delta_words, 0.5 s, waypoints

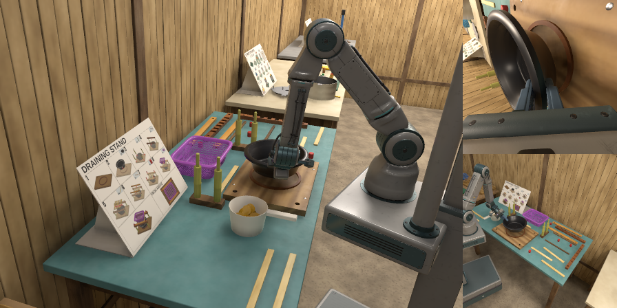R 195 649 1264, 3 61 79, -2 79 -61, 18. Base. Camera 771, 2 43 90, 100 -4 0

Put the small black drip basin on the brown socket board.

R right 6 down 12 away 11 tipaway 0 close 4 B500500500
